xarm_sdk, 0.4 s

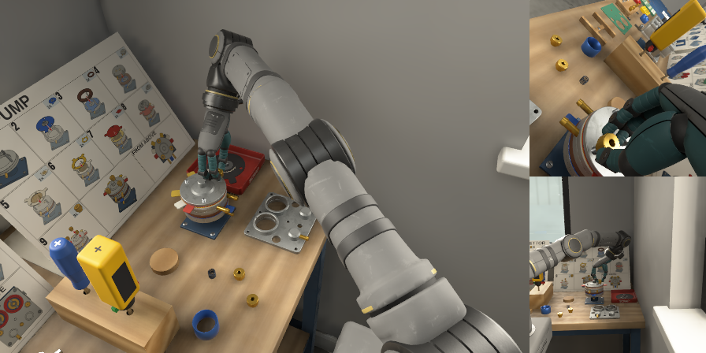R 479 -263 114, 0 0 -100, 2 100 0, 11, tips 13 28 104, 20 52 105, 5 52 105. Base. Camera 143 204 638, 33 -64 -69, -90 -43 -3
arm.set_servo_cartesian([478.5, -263.2, 114.3, 179.9, -0.2, 178.7])
arm.set_gripper_position(117)
arm.move_thumb(12.7, 28.3, 104.1)
arm.move_index(20.1, 51.8, 105.1)
arm.move_middle(5.0, 52.4, 105.0)
base.move(0.0, 0.0, 0.0)

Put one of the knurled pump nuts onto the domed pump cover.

arm.set_servo_cartesian([478.7, -263.0, 108.2, 179.9, -0.2, 158.2])
arm.set_gripper_position(0)
arm.move_thumb(13.9, 43.0, 98.8)
arm.move_index(18.7, 44.4, 103.1)
arm.move_middle(5.4, 44.7, 101.9)
